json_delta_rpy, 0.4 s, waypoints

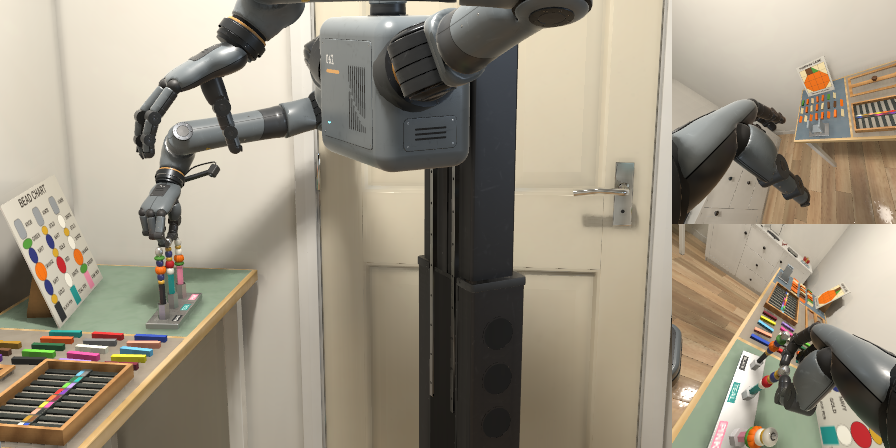R 368 -447 151, 2 5 -100, 67 74 5, 3, tips 16 32 107, 25 58 109, 6 45 63, -13 42 57. L 464 274 471, 6 -1 -100, -100 0 -6, 96, tips 17 13 122, 29 -106 123, 6 -107 125, -18 -107 121. Base. Camera 722 1416 639, -36 -90 -23, -93 38 -2

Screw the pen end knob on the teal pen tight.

{"right": {"position": {"x": -1.1, "y": -2.0, "z": 1.2}, "rotation": {"roll": -0.2, "pitch": -0.7, "yaw": -44.4}, "grip": 0.00, "thumb": {"thumb_x": 1.6, "thumb_y": 3.7, "thumb_z": -1.5}, "index": {"index_x": 0.0, "index_y": -4.7, "index_z": -2.2}, "middle": {"middle_x": 0.0, "middle_y": 0.1, "middle_z": 0.0}, "ring": {"ring_x": 0.2, "ring_y": -0.3, "ring_z": 0.2}}, "left": {"position": {"x": 0.1, "y": -0.3, "z": -0.4}}, "base": {"forward": 0.0, "left": -0.1, "turn_left": 0.0}}
